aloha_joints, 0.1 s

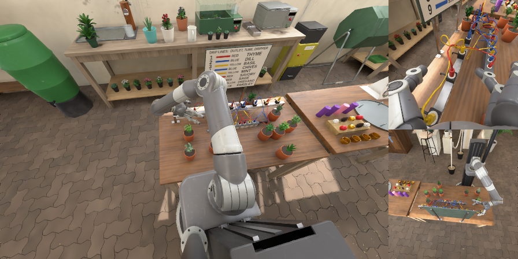R joints 7 66 44 91 124 -121 99, 672 8 146, 26 -83 -49, -95 -30 1, 113, tips 0 -73 173, 30 124 157, 0 63 178, -30 125 157. Torso joints 747. Base. Head -12 56. Camera 10 142 864, 55 -12 -83, -21 -98 0
[0.123, 1.147, 0.774, 1.596, 2.170, -2.112, 1.720, 0.74, 0.000, -0.073, 0.173, 0.030, 0.124, 0.157, 0.000, 0.063, 0.178, -0.030, 0.125, 0.157, 0.747, 0.000, 0.000, 0.000, -0.210, 0.976]

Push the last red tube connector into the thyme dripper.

[0.159, 1.073, 0.838, 1.625, 2.226, -2.126, 1.682, 0.70, 0.000, -0.066, 0.175, 0.030, 0.124, 0.156, 0.000, 0.063, 0.178, -0.030, 0.125, 0.157, 0.747, 0.000, 0.000, 0.000, -0.210, 0.976]
